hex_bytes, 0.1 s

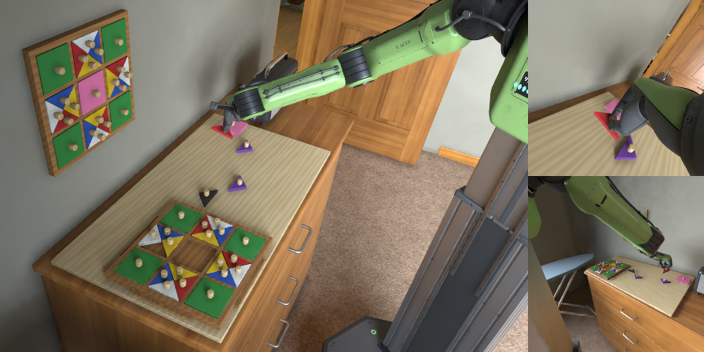R -30 716 1149, -20 95 22, -3 -23 97, 3, tips 15 33 125, 16 58 126, 6 44 72, -10 40 64. Base. Camera 802, 7 61 79, 99 -11 0

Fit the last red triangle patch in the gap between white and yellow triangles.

7EF6FC7D484F7A58D9FFE800800800800800800800800800800800800800800800
